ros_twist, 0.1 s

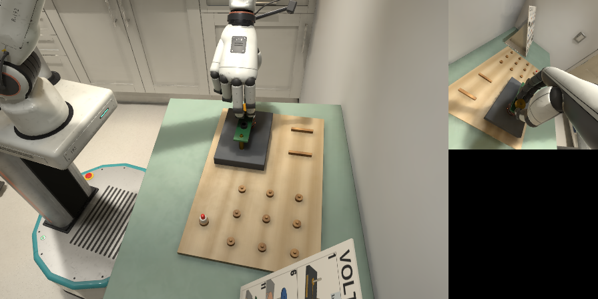R 652 143 111, 2 0 -100, 15 -99 1, 23, tips 21 45 176, 34 89 178, 9 89 177, -14 57 89, -30 57 79. Camera 829 -446 670, -25 59 -77, 94 33 -5

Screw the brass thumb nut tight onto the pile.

twist: {linear: {x: -0.003, y: -0.001, z: -0.003}, angular: {x: 0.02, y: -0.01, z: -1.69}}
gripper: {position: 0.008}
thumb: {thumb_x: -0.003, thumb_y: -0.040, thumb_z: 0.010}
index: {index_x: 0.009, index_y: 0.038, index_z: 0.012}
middle: {middle_x: 0.002, middle_y: 0.021, middle_z: 0.011}
ring: {ring_x: 0.001, ring_y: 0.000, ring_z: 0.015}
little: {little_x: -0.008, little_y: -0.004, little_z: 0.012}
